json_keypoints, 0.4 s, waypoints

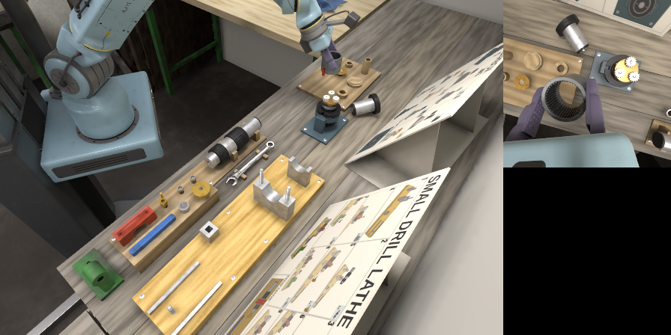R 657 -114 157, 45 -37 -81, -54 -84 8, 51. Base. Camera 254 -739 636, 17 60 -78, 95 -30 -2
{"arm": {"points": [602.7, -69.4, 254.3, 676.3, -84.1, 154.2, 638.0, -143.6, 159.8]}, "base": [0.0, 0.0, 0.000]}

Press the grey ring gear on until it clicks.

{"arm": {"points": [571.0, -173.7, 260.0, 639.9, -169.1, 157.3, 617.6, -225.6, 157.8]}, "base": [-0.1, -0.1, 0.000]}
